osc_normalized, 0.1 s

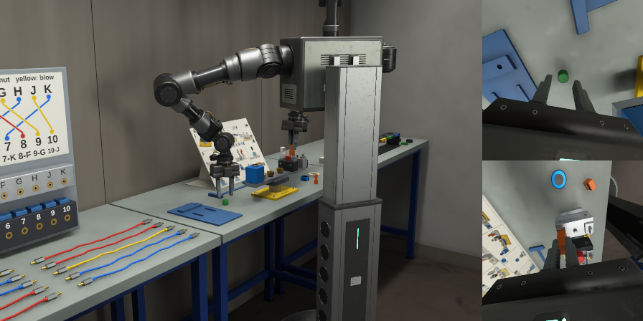R 344 9 173, -8 15 -98, -86 -51 0, 11. L 164 400 48, 0 0 -100, -1 -100 0, 41. Base. Camera -1653 1040 613, 91 -36 -22, -37 -93 -1

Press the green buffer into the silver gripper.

[0.000, 0.000, 0.000, 0.000, 0.000, 0.000, 1.00, 0.000, 0.000, -0.056, 0.000, 0.000, 0.000, 0.26, 0.000, 0.000, 0.000]
